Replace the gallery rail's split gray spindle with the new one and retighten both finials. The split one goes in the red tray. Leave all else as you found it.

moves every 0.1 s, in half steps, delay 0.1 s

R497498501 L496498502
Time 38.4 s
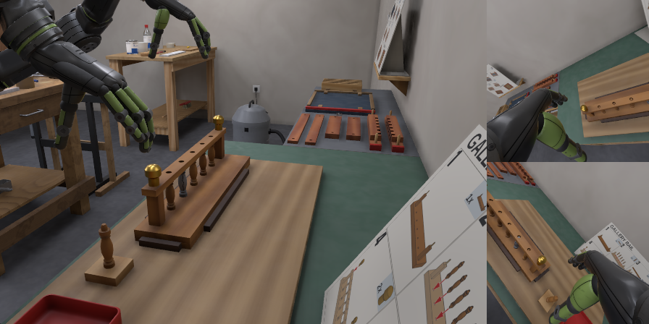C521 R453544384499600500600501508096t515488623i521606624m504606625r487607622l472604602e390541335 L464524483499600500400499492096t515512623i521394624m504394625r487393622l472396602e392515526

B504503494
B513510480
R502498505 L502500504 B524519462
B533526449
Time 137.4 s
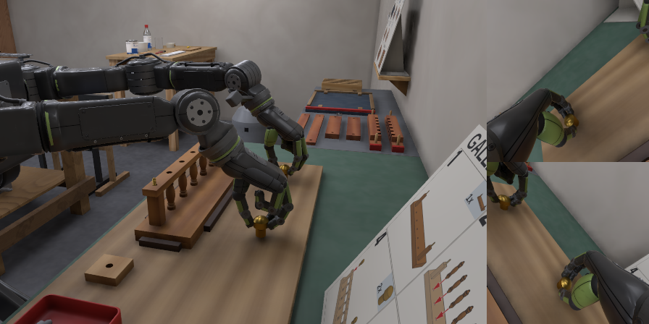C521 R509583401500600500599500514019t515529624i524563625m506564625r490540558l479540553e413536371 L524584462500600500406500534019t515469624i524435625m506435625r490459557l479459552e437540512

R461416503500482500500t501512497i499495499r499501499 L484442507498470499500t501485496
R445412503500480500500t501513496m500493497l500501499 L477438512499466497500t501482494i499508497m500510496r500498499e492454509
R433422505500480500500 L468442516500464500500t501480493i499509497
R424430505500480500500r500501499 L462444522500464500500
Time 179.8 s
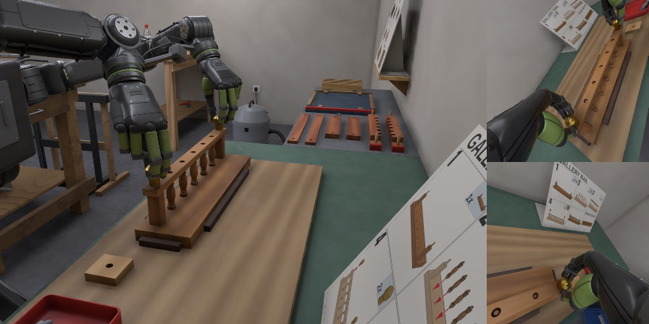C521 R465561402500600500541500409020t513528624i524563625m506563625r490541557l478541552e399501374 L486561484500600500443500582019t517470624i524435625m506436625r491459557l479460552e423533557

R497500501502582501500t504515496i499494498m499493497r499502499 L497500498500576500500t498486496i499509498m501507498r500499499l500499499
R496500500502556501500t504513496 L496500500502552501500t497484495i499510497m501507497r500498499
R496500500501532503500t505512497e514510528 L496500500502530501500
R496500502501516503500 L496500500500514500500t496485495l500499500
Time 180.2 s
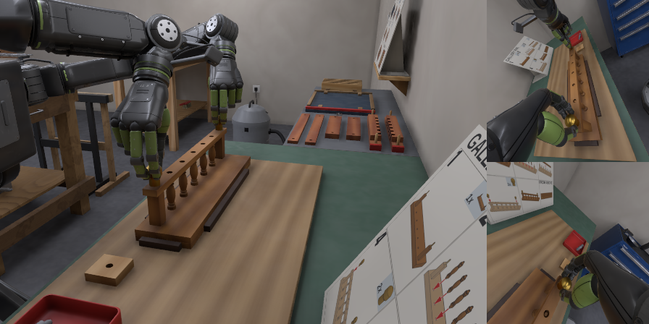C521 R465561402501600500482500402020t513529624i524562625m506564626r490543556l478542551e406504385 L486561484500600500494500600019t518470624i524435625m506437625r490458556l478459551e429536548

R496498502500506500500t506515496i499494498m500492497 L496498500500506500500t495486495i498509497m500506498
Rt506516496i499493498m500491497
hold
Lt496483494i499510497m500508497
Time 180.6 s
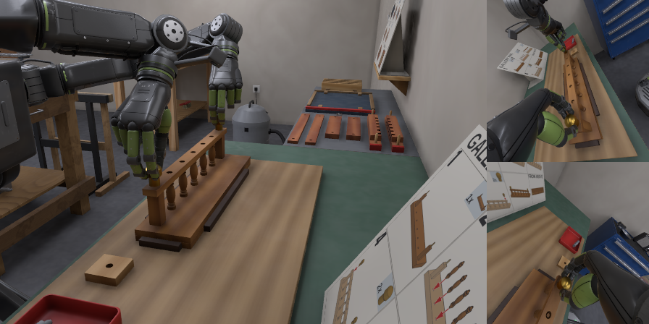C521 R465561402500600499476500403019t513529624i524563625m506564626r490543556l478542551e407504388 L486561484500600499501501600019t517470624i524436625m506436625r490457556l478458551e430536546

Rt506514496 Lt496480493m500509496
Rt506512497i498493498m500492497 Li498511497
Rt506510497i498494498m500493497
hold
Rt506509498i498495499 L497498498
Rt506511497i498494498m500492497 Lt495481494i499510497m500509497
Rt506515496i498492498m500490497
Rt502516495i498491497m500490496 Lt495483494i499509497m501508497
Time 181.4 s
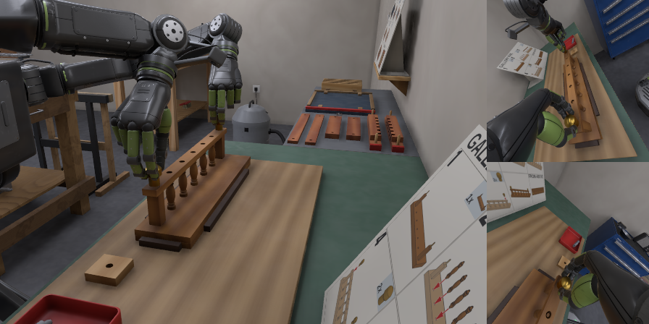C521 R465561402500600499476500403019t517529624i524563625m506565626r490543556l478542551e407504388 L486561484500600500500500600018t516470624i524436625m505437625r490457556l478458551e430536546

Rm500489496 Lt495484494i498508497m501507497
R497498501500508500500m500490496 L497498498500508500500t494486495i498507498m501506498
R497498501500522500500t501515496 L497498498500522500500
R498498499500532500500 L498498499500532500500t495482494i499508497m500507497
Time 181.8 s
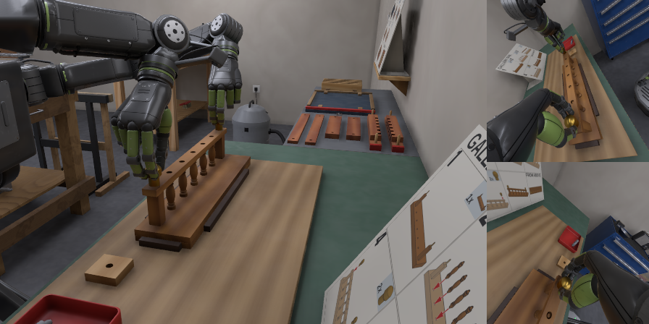C521 R465561402500600499471499404019t516530624i524563625m506565626r490543556l478542551e407505388 L486561484500600500505500600019t516471624i524437625m506436625r490457556l478458551e430536545

R497500501502534501500 L497498498500536500500t495481494i499509497m500508497
R497500501500528500500t504514496i499493498e509508521 L496498500501528498500
Rt505513496i499494498m499491496 L496498500501514498500t495480493m500509497
Rt505512497m499491497
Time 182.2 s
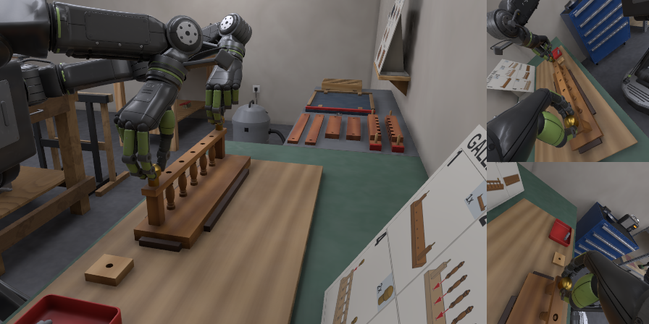C521 R465561402500600499452499412019t513530624i524562625m507565626r490543556l478542551e409507392 L486561484500600500525500597019t516470624i524437625m506436625r490457556l478458551e432536539

Ri499495499
R496498500t506512497i499494499m500489496
Rt506513496 Lt494481493
Rt505512497i498494498
Rt504510497i498495498m500492497 L497498498502496501500t496491497i499504499m500504498
Rt504509498i498496499 L498498499500486500500t501500500i500500501m500501500
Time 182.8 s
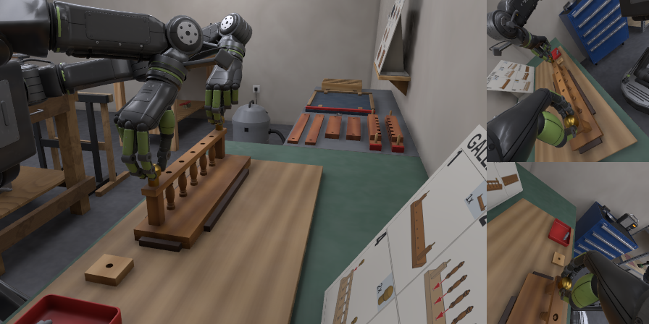C521 R465561402500600499452499412019t514530624i524562625m506565626r490543556l478542551e409507392 L486561484500600500525500597018t516470624i524437625m506436625r490457556l478458551e433536538

Rt504508498 L498500499500464500500t500502500i500498500m500498500e482500540
Rt504510498m499490497 L497500501500434500500t500504500i500496500m500496500
Rt504511497i499495498 L497498501500412500500i500496499m500496500
R497500501500502500500t504510498m499491497 L497496501498404499500
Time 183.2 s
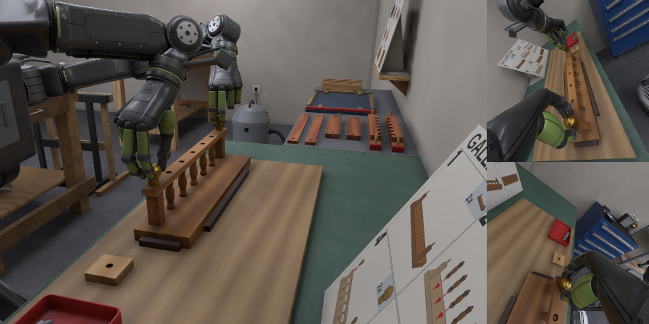C521 R465561402500600499452499412020t515529624i524562625m507565626r490543556l478542551e409507392 L486561484500600501497499600024t516473624i524435625m505434625r490457556l478458551e429536547

Rt504508498i499496499m500493498 L498496499498404499500t499498500i499500500m501500500r500503510l501503509e465478549
Rm500492497 L498496499498406499500t501482496i499508499m500508498r500503508l501503507
Rt504509498i499496499 L497494498498418499500t499496500i500502500m501504500r500502508l501502507
Rt503508498m500493497 L498496499498444499500t500497500m500501500
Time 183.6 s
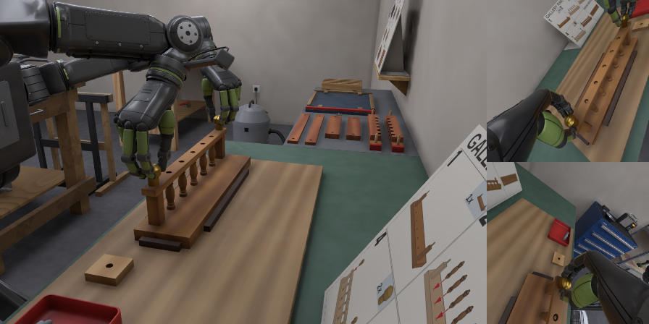C521 R465561402500600499451499413020t515529624i524562625m506565626r490543556l478542551e409507392 L486561484500600501426499567020t515470623i524434625m506434625r490460564l479461558e422531558

L498496499498472499500t504479493i498509497m500510496r500499500l500500499
Rt503507498i499497499 L497496498500498500500t507461481i497519493m499518491r500500497l500500497
Rt503508498i499496499m499492497 L498496499500522500500t508457477i497522492m499520490
Rt503510497i499495498m499491496 L499496497500548500500i497523491m499520490r500500497l501499497
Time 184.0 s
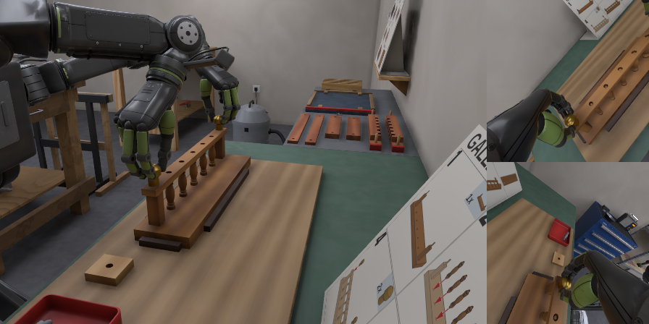C521 R465561402500600499451499413020t515529624i524563625m507565626r490543556l478542551e409507392 L486561485500600500417500556018t514468623i524434625m506436624r490460563l479461557e421529558

Rt503513497i499494498m499489496 L498496496500568500500t506462480i497522492m499518491r500500497
Rt503514496i498493498 L496496495500582500500t503465483i497520493m500516493l501499498e520518477
Rt503516495i498492498m500487495 L496498495500588500500t499470487i497517495m501512495r500500497l500500498
L494496494500584500500t495476490i497515496m502507497l500500498
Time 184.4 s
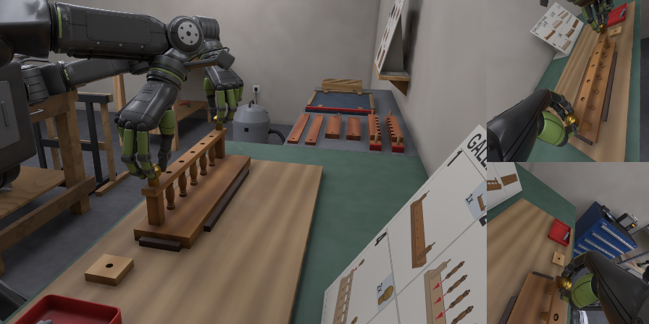C521 R465561402500600499451499413019t515530624i524563625m506565626r490543556l478542551e409507392 L486561485500600500456500590015t523467623i525434625m504440623r490460560l479460554e423533556

L492496493500570500500t490481493i498512496m501503498r500499497l500500498
Rt503514496m500489496 L491498492500548500500t487487495i499510497m501501499l500499498
Rt502513496i499493498 L493498496500526500500t485490497i499508498m501500500
Rt502512497 L495498497500512500500t485490497i499508498r500499499
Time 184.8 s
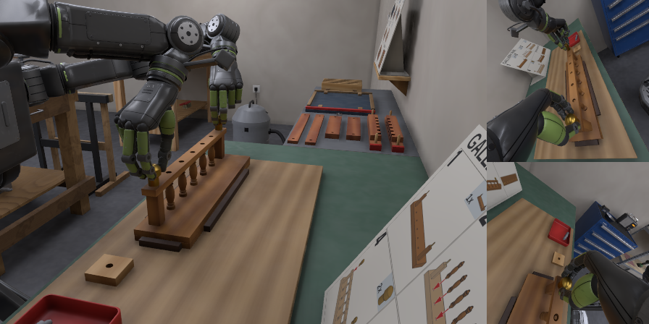C521 R465561402500600499451499413019t516530624i524562625m506565626r490543556l478542551e409507392 L486561484500600500497500600016t523468623i524436625m505437624r490459557l479459552e429536548

Ri499494498 Lt488485494i499507498m501507497l500499499
Rt502511497m499490496 Lt490481493i499507498m501511496r499499499
Ri499495498m499492497 Lr499499499
Rt501510498i499496499m499491497 Lt490479492i499507498m500512496r499499499
Rt501511497
R497498501t501512497i498495499 L503498499500506500500t489479492r500499500
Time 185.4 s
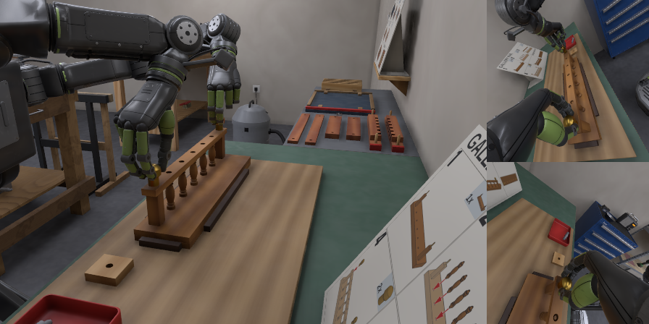C521 R465561402500600499451499413019t516529624i524562625m506565626r490543556l478542551e409507393 L485561484500600500500500600016t520468624i523438624m506435625r490458556l478458551e429536547

L503498499500520500500t489480492i499506498m500511495
Rt501510497 L503498499500530500500t488481492
Rt501509498i499496499m500493497 L503498499500534500500t488483493i500505499m500510496
Rt501508498 L503498499500530500500i500504499
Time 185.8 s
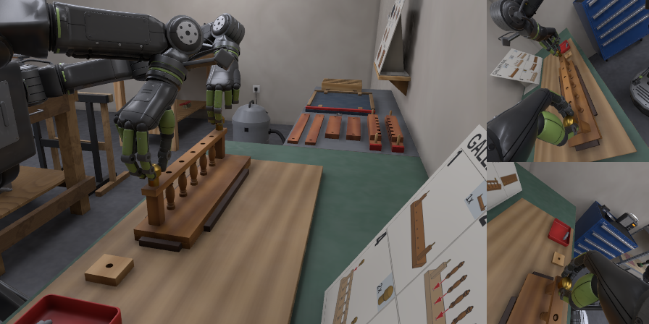C521 R465561402500600499451499413019t515529624i524562625m506565626r490543556l478542551e410507393 L485561484500600500510500600016t521468624i523438624m506435625r490457556l478458551e431536543

Rm500492497 L501498498500518500500
Rt501507498
Rt501508498
hold
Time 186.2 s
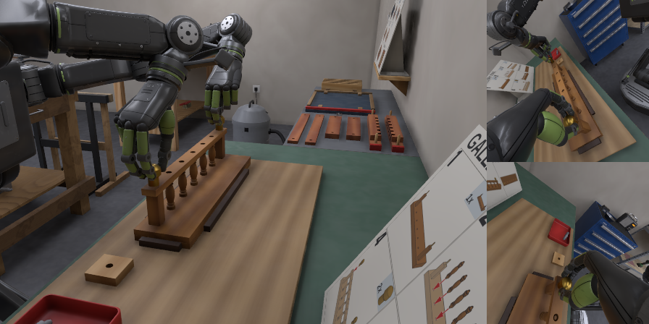C521 R465561402500600499451499413020t515529624i524563625m506565626r490543556l478542551e410507393 L486561484500600500526500597017t521468624i524438624m506435625r490457556l478458551e433536538

Rt501510498m500491497
Ri499495498
Rt500506499i499497499m500494498 Lt493490497i499502499m500506498
Rt500501500i500499500m500499500 Lt499498500i500501500m500501500
Rt500498500i500502500m500502500 Lt500502500i500498500m500498500
Rt500496500i500504500m500504500 Lt499504500i500496500m500496500
Rt500494500i500508500m500505500r500499501l500499501 Lt498506500i500494500m500494500r500501501l500501501
Ri499508500m500505499r500498504l500500503 Lt495507500i500493500r500500503
Rt500497500i500505500m500502499r500499503l501498505 Lt495505500i500496501m500498500r500501504l501502505
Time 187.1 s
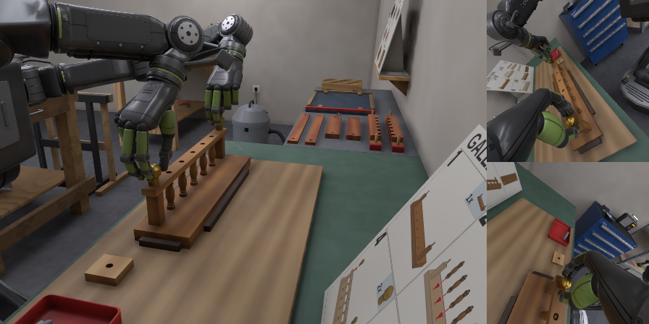C521 R465561402500600499451499413030t515524624i524569626m506570626r490542557l478541552e409507393 L486561484500600500526500596027t521473624i524433624m506430625r490458557l478459551e433535538

Ri500501500r500499507l500499503 Lr500503504l501501504
R497492498t500492500i500507500m500507500l501497504 L497490498t497510501i500491501m500491500r500502506l501501506
R497474498t500481500i500517500m500518500r500499505e494484515 L498474499t499519500i500481500m500482500e499478490
R497454498501498498500r500500502l501499503e485468526 L496452500501498498500t499517500r500500504l500501504
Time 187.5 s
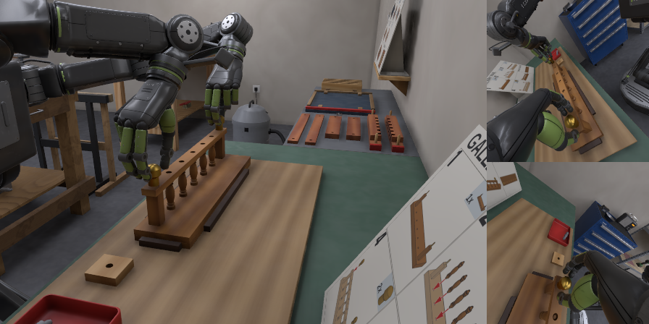C521 R465561402500600499451499413036t515522624i524573626m506573625r490541563l478540556e409507393 L486561484500600500526501596035t516478624i524428626m506428625r490460561l479460556e433535538

R491432500501492498500r500500502e477458528 L489434503501492498500l500500502
R482428499500486500500e471456518 L484430507500486500500r500500502l500500501
R474442497500476500500t500499500l500501501e464456498 L479440513500476500500r500500501
R470460497500468500500 L476458514500470500500t500501500
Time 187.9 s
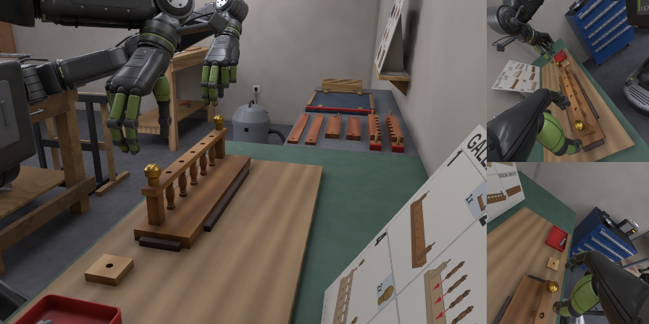C521 R463547402500600500458500409070t515504624i524589626m506589625r490540566l479539559e404498397 L484547486500600500519500598069t515495624i524411625m506411625r490460566l478461559e431528538

R467470497500466500500 L473472515500466500500
R467476497500468500500 L473476515500466500500
R468480496500468500500 L471478515500468500500
R468480496500466500500 L472478514498468499500
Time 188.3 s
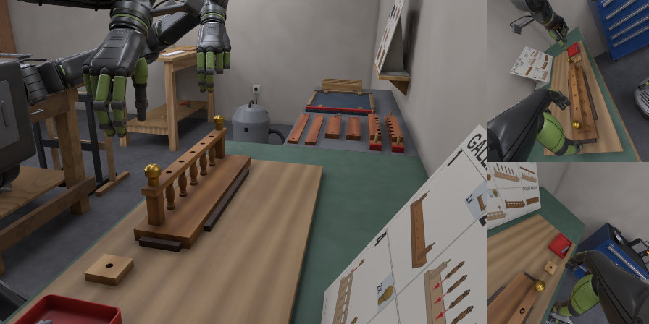C521 R457541402500600500479500402070t515504625i524589625m506589625r490540566l478539560e395489391 L479541489500600500496500600070t515496624i524411625m506411625r490460566l478461559e426526549

R468480496500468500500 L473480515497468501500
R471480498500472500500 L476480514499470502500
R479486497500478500500 L482484508500478500500
R486490497500486500500 L488492505500486500500
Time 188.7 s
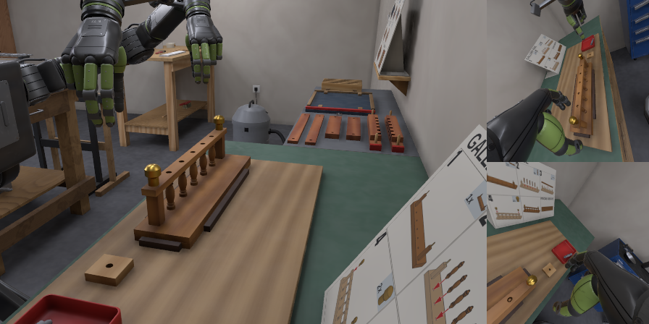C521 R450537402500600500506499400070t515504625i524589625m506589625r490540566l478539560e386485384 L473537493500600500470500595070t515496624i524411625m506411625r490460566l478461559e420525558

L495496502
hold
hold
hold
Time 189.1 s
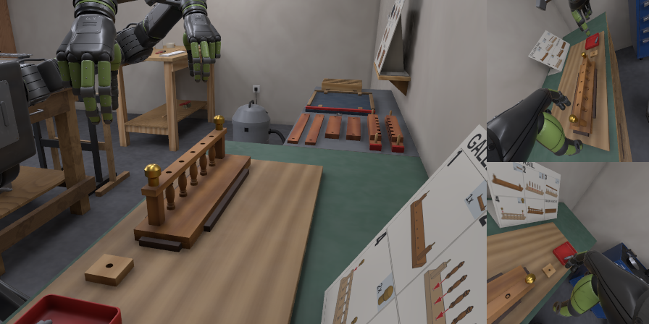C521 R450536401500600499510499400070t515504625i524589625m506589625r490540566l478539560e384484382 L473536493500600499466501594070t515496624i524411625m506411625r490460566l478461559e419525560

hold
hold
R498498496 L497496498
hold
R498500496
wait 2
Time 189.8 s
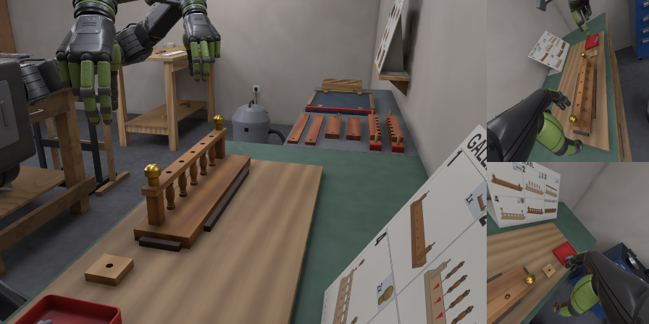C521 R449536401500600499510499400070t515504625i524589625m506589625r490540566l478539560e384484382 L473536493500600499467500594070t515496624i524411625m506411625r490460566l478461559e419525560

hold
hold
hold
hold
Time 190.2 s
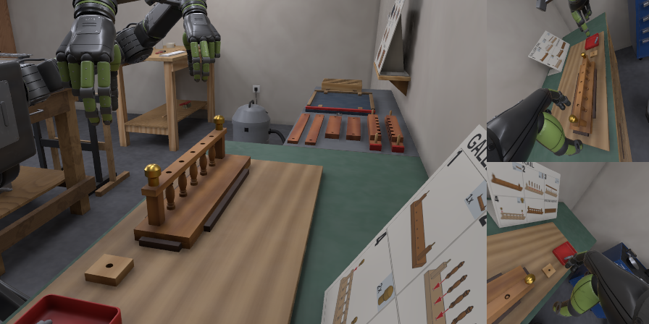C521 R449536401500600499510499400070t515504625i524589625m506589625r490540566l478539560e384484382 L473536493500600499467500594070t515496624i524411625m506411625r490460566l478461559e419525560

hold
hold
hold
hold
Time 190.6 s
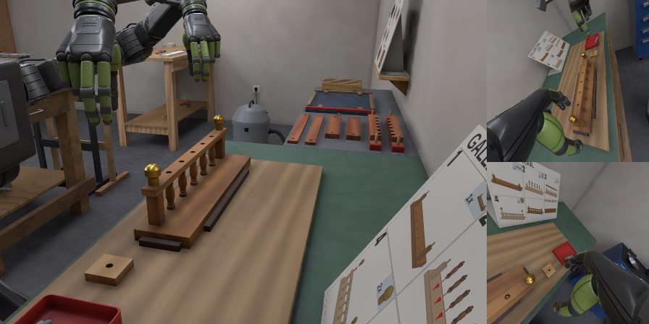C521 R449536401500600499510499400070t515504625i524589625m506589625r490540566l478539560e384484382 L473536493500600499467500594070t515496624i524411625m506411625r490460566l478461559e419525560

done
